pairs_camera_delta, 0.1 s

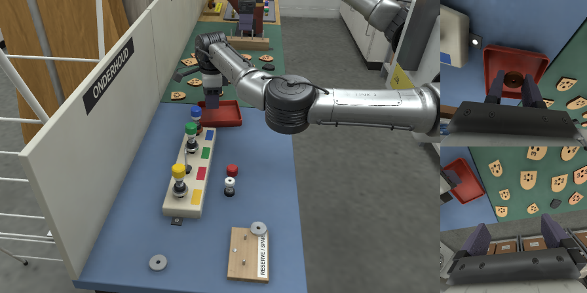R 82 -394 1116, -1 79 61, 10 -60 79, 94. L -25 -137 1080, -1 79 61, -9 -61 79, 34. Camera 608, 1 -79 -61

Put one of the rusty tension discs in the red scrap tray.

R: position x=+0 y=+0 z=+0 | L: position x=+0 y=+6 z=+4 grip=-34
